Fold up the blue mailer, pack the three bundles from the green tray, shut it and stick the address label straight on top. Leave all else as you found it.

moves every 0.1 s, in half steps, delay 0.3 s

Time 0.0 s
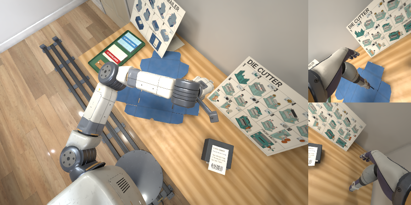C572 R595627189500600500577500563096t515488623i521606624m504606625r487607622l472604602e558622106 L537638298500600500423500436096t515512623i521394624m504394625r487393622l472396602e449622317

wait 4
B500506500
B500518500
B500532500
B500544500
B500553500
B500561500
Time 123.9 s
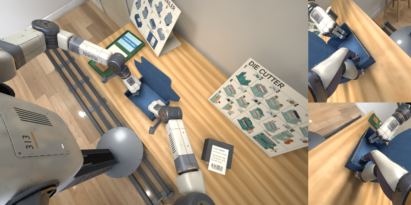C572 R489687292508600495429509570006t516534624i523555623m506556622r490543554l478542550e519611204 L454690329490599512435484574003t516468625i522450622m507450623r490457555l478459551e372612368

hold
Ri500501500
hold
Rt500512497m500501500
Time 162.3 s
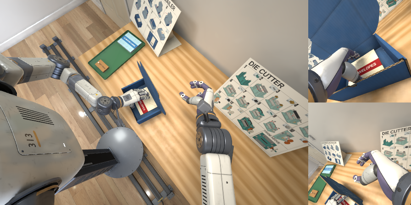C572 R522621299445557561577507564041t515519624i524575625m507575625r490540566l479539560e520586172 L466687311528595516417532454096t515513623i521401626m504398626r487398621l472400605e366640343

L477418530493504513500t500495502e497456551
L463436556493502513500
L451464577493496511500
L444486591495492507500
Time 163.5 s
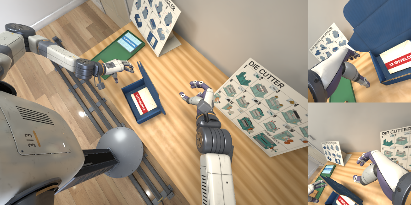C572 R523621299445557561577507564041t515519624i524575625m507575625r490540566l479539560e520586172 L443665347513599508418516445094t515509624i521401626m504398626r487398621l472400605e339605364

L494514611497490506500
L506520612496492504500t500504499i500496499m500496500r500496500l500497498
L516520609496492504500m500497500
L518520609496490504500t500504498i501492497m500496499r500496499
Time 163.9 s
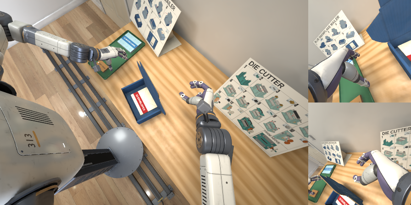C572 R522621299445557561577507564041t515519624i524575625m507575625r490540566l479539560e520586172 L435665365510599506420512441096t515509624i521398625m504397626r487396621l472398604e333595365

L518520609497490506500
L516522609497492506500t500504498i500494497m500496498r500496498l499495497
L518522611496492504500
L516522611498492504500t500505498i500491496m500496498r500496498l500494496e556514515
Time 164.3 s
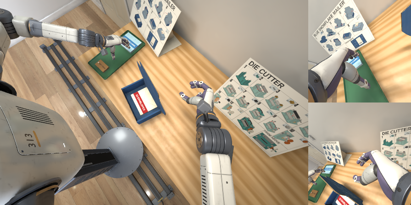C572 R522621299445557561577507564041t515519624i524575625m507575625r490540566l479539560e520586172 L437669387506600504424507436096t515513623i521396625m504393625r487392621l473399604e337596367

L516522609499490506500
L512518591498492504500l500496497
L508510549i500496497l499497498
Li500497498l499496497
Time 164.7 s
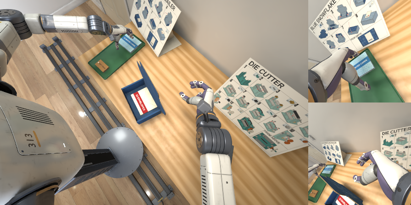C572 R522621299445557561577507564041t515519624i524575625m507575625r490540566l479539560e520586172 L440674409502600501427502431096t515517621i521394624m504389623r487388619l473396602e346599369

Li500497498
hold
L498504500t500501499i501495497m500499499r500499499l499494496
L498532500i501495497
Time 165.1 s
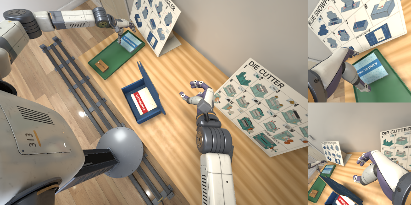C572 R523621299445557561577507564041t515519624i524575625m507575625r490540566l479539560e520586172 L442676421500600499430500429096t515519620i521391623m504387622r487386618l473395601e354601371

L496564498502498500500i500495497
L496572496i500496497
L498556498i500496497
L500538500i500496497
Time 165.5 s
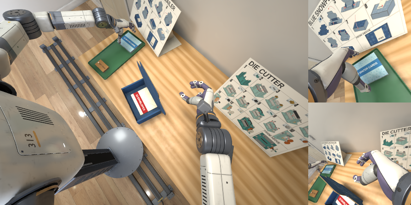C572 R522621299445557561577507564041t515519624i524575625m507575625r490540566l479539560e520586172 L442680421500600500430500429096t516520619i521391623m504386621r487386618l472389598e355604370

L498528496i500496497
L498516496i500496497
Li501496497
L498510498i501497496
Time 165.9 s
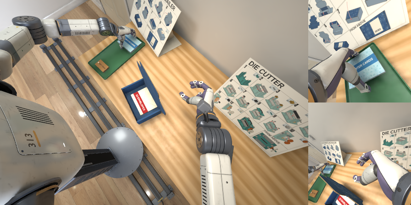C572 R522621299445557561577507564041t515519624i524575625m507575625r490540566l479539560e520586172 L441690421501600501430501428096t516520619i521390622m504386621r487385617l472389597e357607369

Lt500496502i501503501r501505503l500507505
Lt500495503i500508503l500510506
L500498500i500501501r500506503
Lt499496502i500499499r500506502
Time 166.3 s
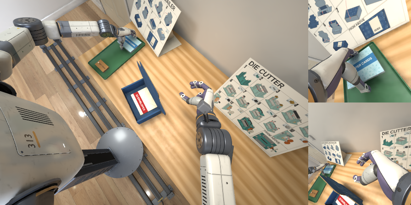C572 R522621299445557561577507564041t515519624i524575625m507575625r490540566l479539560e520586172 L441691421501600502430502428096t516520619i521385620m504385621r487385617l472388597e357608368

Lt500496502r500506501l500499500
Lt500496502
Lt500497500i500503501m500501500r500500501l500497499
Lt500488502i500508503m500504501
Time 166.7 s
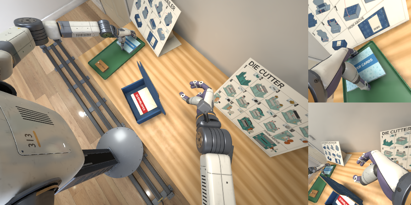C572 R522621299445557561577507564041t515519624i524575625m507575625r490540566l479539560e520586172 L441692420501600501430501428096t515515622i521388621m504386621r487392621l472398603e357609368

Lt500479503i499512504m500506501
Lt500479503i500511503m500506501r500504501
Li500511504r500506501
Lm500503501
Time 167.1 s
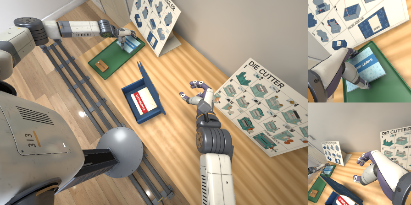C572 R522621299445557561577507564041t515519624i524575625m507575625r490540566l479539560e520586172 L441692420501600501430501428096t516512622i521390621m504387621r487391621l472396602e357608368

hold
hold
Lt499482503
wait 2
Lt499475505i500518506m500509504r501505501l500504502
L500496500
L500488500
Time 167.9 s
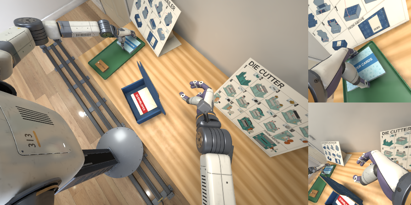C572 R522621299445557561577507564041t515519624i524575625m507575625r490540566l479539560e520586172 L441692420501600501430501428096t516510623i521391622m504390622r487391621l472396602e357608368

L500482500
L500476500i499514504m500506500r500506502
L500466500
L500450500
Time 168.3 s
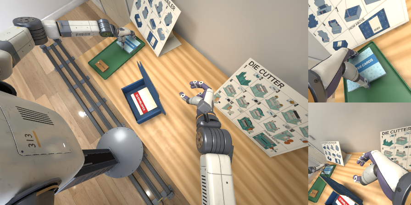C572 R522621299445557561577507564041t515519624i524575625m507575625r490540566l479539560e520586172 L441690420501600501430501428096t515512623i521393624m504393625r488393621l473403606e357608369

L499432492
L497422472500502498500
L493428446502504498500
L488452417504508496500e447464497
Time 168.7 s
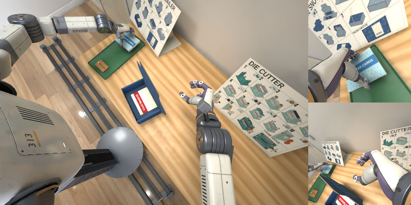C572 R522621299445557561577507564041t515519624i524575625m507575625r490540566l479539560e520586172 L441681420501600501430501428096t515512623i521393624m504393625r487394621l473403606e353603370

L488474395503510494500
L488484387503510494500t500471505i500512504m500504501
L488486387503510494500
L488486389504508496500
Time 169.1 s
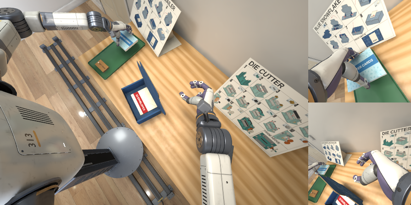C572 R522621299445557561577507564041t515519624i524575625m507575625r490540566l479539560e520586172 L440670408503600503428504431096t515512623i521393624m504393625r487394622l473403606e345598370

L488486387502510496500
L490486388501510494500
L496488390503510494500
L506492389503508494500
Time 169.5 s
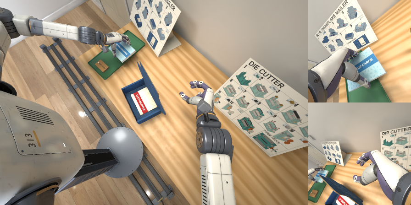C572 R522621299445557561577507564041t515519624i524575625m507575625r490540566l479539560e520586172 L437667385507600506424509436096t516511623i521392623m504392625r487393621l473403606e337595367

L520496392503510494500
L534500392503510494500e536556495
L545502396504510496500t498472504i500514504r500506502e552570493
L553504399504510496500e563578488
